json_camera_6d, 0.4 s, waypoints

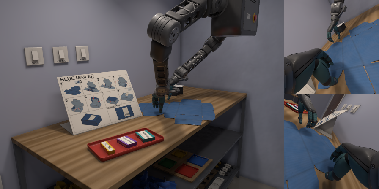R 162 22 1545, -17 97 16, -92 -10 -38, 44, tips 15 17 124, 21 76 125, 4 76 125, -12 77 122. L 104 83 1287, -2 91 42, 13 42 -90, 44, tips 15 -17 124, 21 -76 125, 4 -76 125, -12 -77 122. Base. Camera 1194, -2 -97 -23
{"right": {"position": [0.162, 0.022, 1.545], "rotation": [0.356, 0.211, -0.910, -0.918, -0.101, -0.383], "gripper": 0.044, "thumb": [0.015, 0.017, 0.124], "index": [0.021, 0.076, 0.125], "middle": [0.004, 0.076, 0.125], "ring": [-0.012, 0.077, 0.122]}, "left": {"position": [0.104, 0.083, 1.287], "rotation": [0.991, -0.039, 0.125, 0.130, 0.419, -0.898], "gripper": 0.044, "thumb": [0.015, -0.017, 0.124], "index": [0.021, -0.076, 0.125], "middle": [0.004, -0.076, 0.125], "ring": [-0.012, -0.077, 0.122]}, "base": [0.000, 0.000, 0.000]}

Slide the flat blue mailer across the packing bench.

{"right": {"position": [0.165, 0.045, 1.541], "rotation": [0.356, 0.211, -0.910, -0.918, -0.101, -0.382], "gripper": 0.044, "thumb": [0.015, 0.017, 0.124], "index": [0.021, 0.077, 0.125], "middle": [0.004, 0.076, 0.125], "ring": [-0.012, 0.077, 0.122]}, "left": {"position": [0.114, 0.101, 1.298], "rotation": [0.991, -0.039, 0.125, 0.130, 0.419, -0.899], "gripper": 0.044, "thumb": [0.015, -0.017, 0.125], "index": [0.021, -0.076, 0.125], "middle": [0.004, -0.076, 0.125], "ring": [-0.012, -0.077, 0.122]}, "base": [0.000, 0.000, 0.000]}
